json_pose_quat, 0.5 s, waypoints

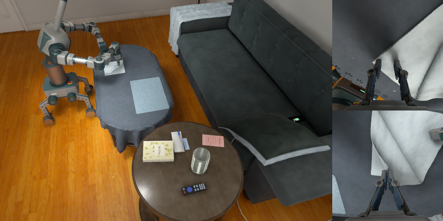R 620 -51 75, 0 1 -100, -19 98 1, 2. L 492 75 17, -1 0 -100, 71 -70 0, 32. Base. Camera 591 -1987 1521, 18 63 -75, 97 -26 1
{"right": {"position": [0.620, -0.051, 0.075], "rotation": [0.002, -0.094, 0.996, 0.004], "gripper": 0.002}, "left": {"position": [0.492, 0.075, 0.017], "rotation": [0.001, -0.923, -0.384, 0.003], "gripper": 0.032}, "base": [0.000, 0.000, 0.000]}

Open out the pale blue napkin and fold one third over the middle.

{"right": {"position": [0.621, -0.052, 0.075], "gripper": 0.000}, "left": {"position": [0.498, 0.070, 0.014], "rotation": [-0.006, -0.922, -0.387, -0.002], "gripper": 0.007}}
